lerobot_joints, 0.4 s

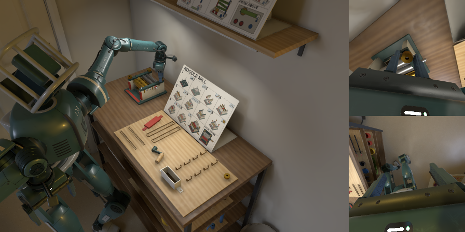R joints 129 70 -90 129 -55 109 -100, 281 -266 1114, -1 0 -100, -26 -97 0, 110. L joints 44 113 -78 62 -60 72 -38, 138 763 915, -1 -1 -100, 27 -96 0, 35. Torso joints 360. Base. Camera 785 -533 1854, -30 69 -65, 92 39 0
{"right_j1.pos": 128.8, "right_j2.pos": 69.7, "right_j3.pos": -90.0, "right_j4.pos": 128.6, "right_j5.pos": -55.1, "right_j6.pos": 108.9, "right_j7.pos": -100.1, "right_grip.pos": 100, "left_j1.pos": 44.1, "left_j2.pos": 112.6, "left_j3.pos": -78.4, "left_j4.pos": 62.3, "left_j5.pos": -59.6, "left_j6.pos": 71.6, "left_j7.pos": -38.1, "left_grip.pos": 32, "t1.pos": 360.0, "forward.pos": 0.0, "left.pos": 0.0, "turn_left.pos": 0.0}

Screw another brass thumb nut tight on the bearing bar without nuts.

{"right_j1.pos": 128.8, "right_j2.pos": 69.7, "right_j3.pos": -90.0, "right_j4.pos": 128.6, "right_j5.pos": -55.1, "right_j6.pos": 108.9, "right_j7.pos": -100.1, "right_grip.pos": 100, "left_j1.pos": 36.0, "left_j2.pos": 113.3, "left_j3.pos": -76.3, "left_j4.pos": 62.5, "left_j5.pos": -53.7, "left_j6.pos": 68.8, "left_j7.pos": 10.2, "left_grip.pos": 32, "t1.pos": 360.1, "forward.pos": 0.0, "left.pos": 0.0, "turn_left.pos": 0.0}
